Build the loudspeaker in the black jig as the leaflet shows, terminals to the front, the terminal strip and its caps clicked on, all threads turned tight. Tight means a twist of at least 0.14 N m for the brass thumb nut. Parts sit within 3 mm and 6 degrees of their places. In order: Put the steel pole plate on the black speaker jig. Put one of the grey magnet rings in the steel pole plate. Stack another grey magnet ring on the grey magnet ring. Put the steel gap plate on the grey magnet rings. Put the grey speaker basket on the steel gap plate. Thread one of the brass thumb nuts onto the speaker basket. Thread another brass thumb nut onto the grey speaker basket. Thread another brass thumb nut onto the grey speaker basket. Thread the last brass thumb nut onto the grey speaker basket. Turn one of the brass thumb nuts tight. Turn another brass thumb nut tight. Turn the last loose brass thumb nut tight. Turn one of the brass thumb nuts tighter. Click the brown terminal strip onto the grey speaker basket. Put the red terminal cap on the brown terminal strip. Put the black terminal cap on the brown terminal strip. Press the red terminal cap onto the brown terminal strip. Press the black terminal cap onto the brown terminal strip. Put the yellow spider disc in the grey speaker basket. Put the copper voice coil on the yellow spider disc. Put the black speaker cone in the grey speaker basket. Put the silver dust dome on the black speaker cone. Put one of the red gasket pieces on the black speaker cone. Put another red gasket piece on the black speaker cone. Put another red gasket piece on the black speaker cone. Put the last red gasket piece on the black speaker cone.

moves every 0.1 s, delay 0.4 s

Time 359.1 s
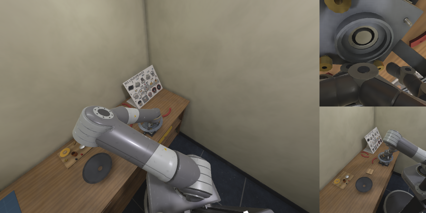C549 R481699392486585551407471523019t500490664i530447560m500532678r470445558e450573297

R494463481e523461469
R487462485e528460468
R472477484e519473469
R459496479e506489470
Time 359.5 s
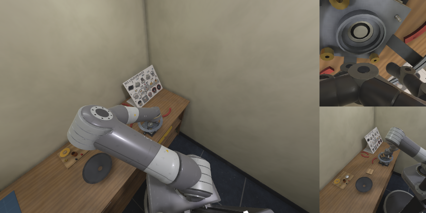C549 R480688386485585551407471522020t500489667i530447560m500532678r470445558e455563290

R452505475e500497472
R452506475e502498476
R454505475e504496482
R455506476
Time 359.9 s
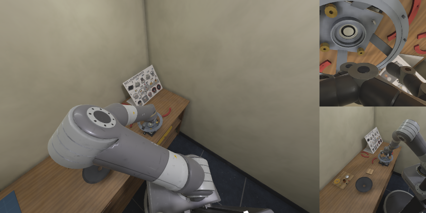C549 R468680380485585550407471523020t500489667i530447560m500532678r470445557e462552276

R459505479500499500500
R466505482
R471504483
R472503485
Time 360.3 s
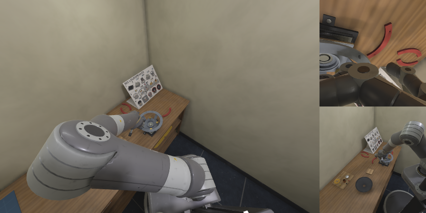C549 R446683367486585551407471522020t500489667i530447560m500532678r470445557e464550268

R472502487
R474502487
R470503483
R462505478
